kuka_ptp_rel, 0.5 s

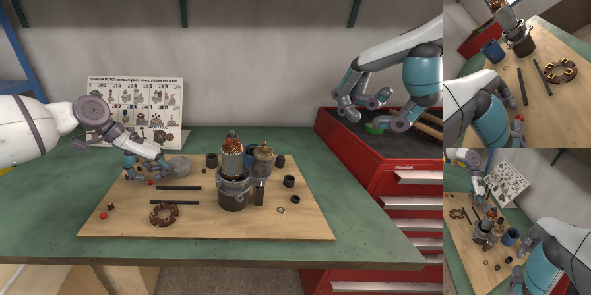R joints 4 110 58 127 106 -65 23, 570 -239 297, 0 0 -100, 84 54 0, 7, tips 24 39 134, 26 78 136, 9 54 93. L joints 126 59 -95 98 118 -59 -49, 732 238 26, 0 0 -100, -18 98 0, 11, tips 24 -36 133, 26 -81 135, 9 -54 93. Torso joints 324. Base. Camera 257 2 437, 86 2 -52, 2 -100 0

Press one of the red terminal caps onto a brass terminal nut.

L: PTP_REL {A1 -1.11, A2 -0.11, A3 0.04, A4 -0.18, A5 -0.44, A6 0.72, A7 -0.46}
L: GRIP(13.0)
